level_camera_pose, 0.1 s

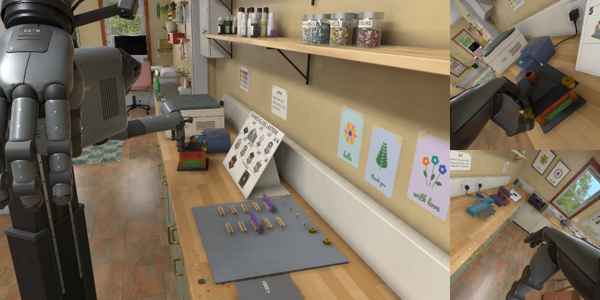R -161 130 333, -1 100 0, 19 0 -98, 96, tips 17 -13 122, 29 106 123, 6 107 125, -18 107 121. L -214 536 1626, 1 100 0, -4 0 -100, 26, tips 16 -25 124, 25 -68 124, 6 -68 125, -13 -40 66. Base. Camera 660, 0 32 95, 100 0 0
R460532333499600500519500402096t500500500i500500500m500500500r500500500 L446634656501600500496500400026t500500500i500500500m500500500r500500500 B500500500

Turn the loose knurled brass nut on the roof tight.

R460533333 L447634657500600500538500408026r500500499
